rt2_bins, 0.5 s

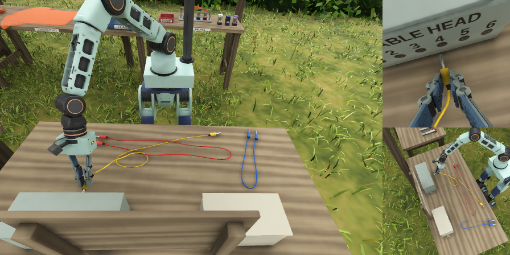R 630 -273 67, 42 -2 -91, -6 -100 0, 14. Base. Camera 985 44 697, -69 10 -71, 8 99 6

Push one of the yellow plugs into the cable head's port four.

0 141 122 128 128 128 130 255 128 128 128
